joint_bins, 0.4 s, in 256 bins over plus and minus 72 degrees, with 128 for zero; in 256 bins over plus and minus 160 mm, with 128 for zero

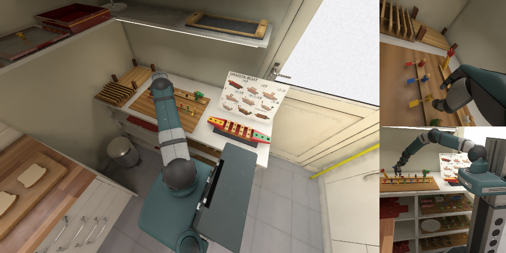R joints 51 70 55 18 0, 551 -576 911, 0 0 -100, 63 -77 0, 17, tips 15 24 124, 15 70 125, 7 43 75. Torso joints 730. Base. Head -65 55. Camera -29 107 1671, 24 -52 -82, -91 -42 0

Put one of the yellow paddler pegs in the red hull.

128 135 124 125 128 47 128 128 128 128 128 128 128 128 128 128 128 128 128 128 128
